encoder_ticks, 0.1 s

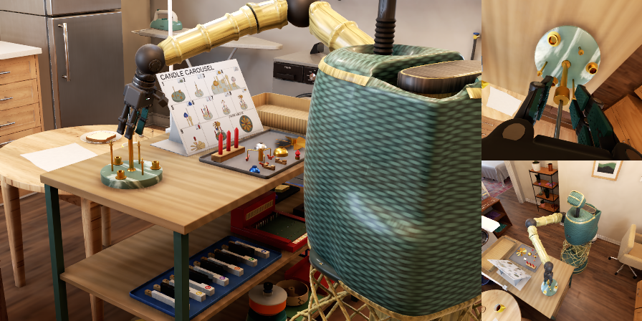R joints 115 4 66 88 99 59 -124, 784 237 161, 31 14 -94, -42 91 0, 42. Torso joints 587. Base. Camera -852 1112 708, 74 -59 -33, -62 -79 2
3351,2097,2800,3044,3178,2720,641,42,587,0,0,2048

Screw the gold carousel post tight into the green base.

3329,2074,2824,2961,3274,2815,549,42,587,0,0,2048
